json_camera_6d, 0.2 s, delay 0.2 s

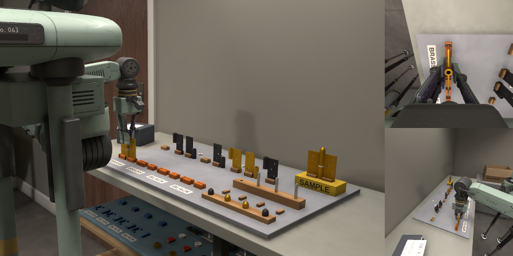R -223 37 1416, -2 98 21, 73 -13 67, 14. Base. Camera 425, 2 -98 -21
{"arm": {"position": [-0.223, 0.037, 1.416], "rotation": [-0.679, -0.164, 0.715, 0.734, -0.130, 0.667], "gripper": 0.014}, "base": [0.000, 0.000, 0.000]}

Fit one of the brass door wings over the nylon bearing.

{"arm": {"position": [-0.223, 0.044, 1.417], "rotation": [-0.679, -0.162, 0.716, 0.734, -0.132, 0.666], "gripper": 0.000}, "base": [0.000, 0.000, 0.000]}
